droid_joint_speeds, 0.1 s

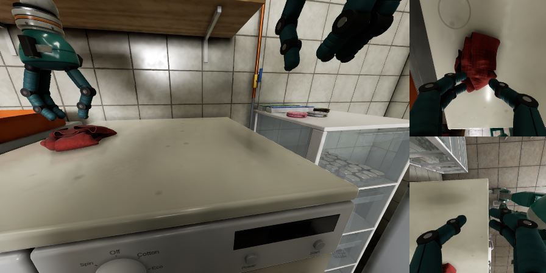R joints 122 78 -64 132 118 -95 -95, 346 -169 165, 0 0 -100, -100 1 0, 40, tips 0 -29 146, 12 28 146, -12 28 146. L joints 121 71 -90 94 -75 83 -47, 545 231 77, 0 -1 -100, -8 -100 1, 38, tips 0 28 146, 12 -27 147, -12 -27 146. Torso joints 399. Base. Head -10 18. Camera 190 -16 119, 94 -16 -31, -17 -99 0

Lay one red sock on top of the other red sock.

[0.00, 0.00, 0.00, 0.00, 0.00, 0.00, 0.00, 0.69, 0.000, 0.000, 0.000, 0.000, 0.000, 0.000, 0.000, 0.000, 0.000, 0.00, -0.04, -0.02, -0.04, 0.00, -0.01, 0.40, 0.69, 0.000, 0.000, 0.000, 0.000, 0.000, 0.000, 0.000, 0.000, 0.000, 0.000, 0.000, 0.000, 0.00, 0.00, 0.00]
